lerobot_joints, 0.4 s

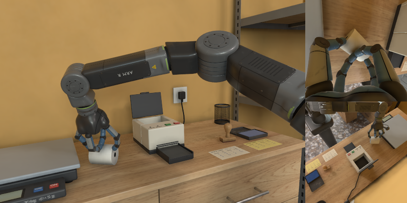R joints -97 -60 -116 70 103 -85 15, 344 -544 68, -25 -34 -91, -81 58 0, 72, tips 0 -43 146, 6 0 134, 0 45 146, -6 0 134. Camera 466 174 330, -40 -90 -17, -91 41 -4
{"j1.pos": -96.6, "j2.pos": -60.2, "j3.pos": -115.8, "j4.pos": 70.1, "j5.pos": 102.8, "j6.pos": -85.4, "j7.pos": 15.0, "grip.pos": 48, "thumb_x.pos": 0.0, "thumb_y.pos": -42.9, "thumb_z.pos": 145.7, "index_x.pos": 5.9, "index_y.pos": 0.2, "index_z.pos": 134.3, "middle_x.pos": -0.1, "middle_y.pos": 44.8, "middle_z.pos": 146.0, "ring_x.pos": -6.0, "ring_y.pos": -0.3, "ring_z.pos": 134.4}

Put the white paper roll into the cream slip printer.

{"j1.pos": -93.3, "j2.pos": -56.2, "j3.pos": -113.0, "j4.pos": 71.1, "j5.pos": 104.3, "j6.pos": -86.6, "j7.pos": 10.1, "grip.pos": 38, "thumb_x.pos": 0.0, "thumb_y.pos": -6.2, "thumb_z.pos": 130.9, "index_x.pos": 0.6, "index_y.pos": 0.2, "index_z.pos": 130.6, "middle_x.pos": -0.1, "middle_y.pos": -5.9, "middle_z.pos": 121.9, "ring_x.pos": -1.0, "ring_y.pos": -0.3, "ring_z.pos": 130.9}
